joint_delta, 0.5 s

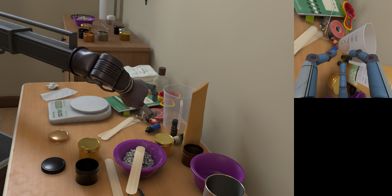R joints 8 250 250 50 -85 -26, 1030 55 788, 20 75 -64, 92 9 39, 38, tips 0 -27 147, 23 13 147, -23 14 147. Torso joints 464. Camera 1404 -757 1203, -40 83 -40, 88 47 10

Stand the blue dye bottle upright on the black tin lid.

R500500500499500500499i500500500m500500500 T461
